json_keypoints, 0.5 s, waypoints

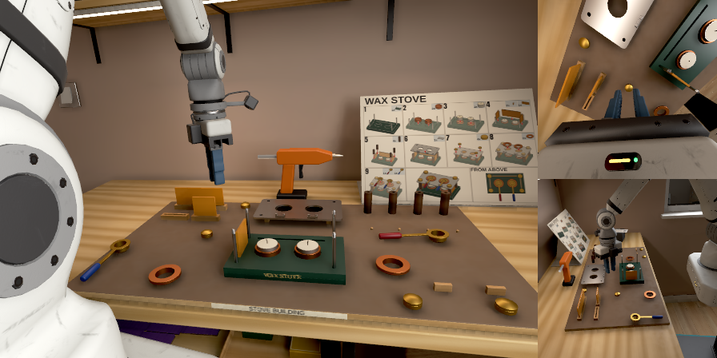R 551 116 140, 0 0 -100, -70 -72 0, 20. Base. Camera -13 -204 329, 90 33 -30, 32 -94 -6
{"arm": {"points": [550.9, 116.6, 260.0, 564.7, 130.5, 140.0, 537.0, 101.8, 140.1]}, "base": [0.0, 0.0, 0.000]}

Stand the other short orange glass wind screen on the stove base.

{"arm": {"points": [603.7, 175.2, 235.2, 623.5, 178.8, 115.2, 584.1, 172.6, 115.2]}, "base": [-0.1, 0.0, 0.000]}
